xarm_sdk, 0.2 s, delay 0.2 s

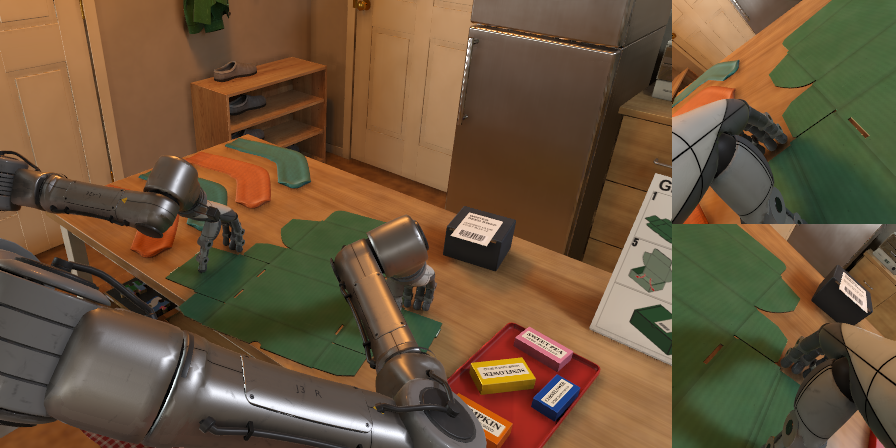R 706 -193 19, -6 -1 -100, 97 22 -6, 90, tips 10 -2 134, 25 103 135, 6 105 135, -11 105 131. L 616 201 18, -5 -1 -100, -97 -22 5, 88, tips 10 1 134, 25 -103 135, 6 -103 135, -11 -105 131. Base. Camera -28 -634 700, 67 55 -50, 65 -76 3
right.set_servo_cartesian([705.7, -193.2, 18.6, -176.7, 0.1, 102.8])
right.set_gripper_position(735)
right.move_thumb(10.0, -1.8, 134.0)
right.move_index(24.6, 103.2, 135.4)
right.move_middle(6.1, 104.8, 135.0)
right.move_ring(-11.3, 104.6, 131.3)
left.set_servo_cartesian([616.0, 200.6, 17.8, 177.1, 0.1, -77.3])
left.set_gripper_position(724)
left.move_thumb(10.1, 1.2, 133.7)
left.move_index(24.7, -103.3, 135.4)
left.move_middle(6.5, -103.1, 134.7)
left.move_ring(-11.2, -104.6, 131.3)
base.move(0.0, 0.0, 0.0)

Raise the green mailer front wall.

right.set_servo_cartesian([652.7, -202.2, 18.1, -176.0, 0.1, 95.8])
right.set_gripper_position(730)
right.move_thumb(10.0, -1.0, 133.8)
right.move_index(24.6, 103.3, 135.4)
right.move_middle(7.1, 103.4, 136.3)
right.move_ring(-11.3, 104.5, 131.3)
left.set_servo_cartesian([609.7, 200.2, 17.7, 176.1, -0.1, -84.0])
left.set_gripper_position(729)
left.move_thumb(10.0, 1.2, 133.6)
left.move_index(24.7, -102.8, 135.8)
left.move_middle(6.5, -104.3, 135.7)
left.move_ring(-11.3, -104.5, 131.3)
base.move(0.0, 0.2, 0.0)
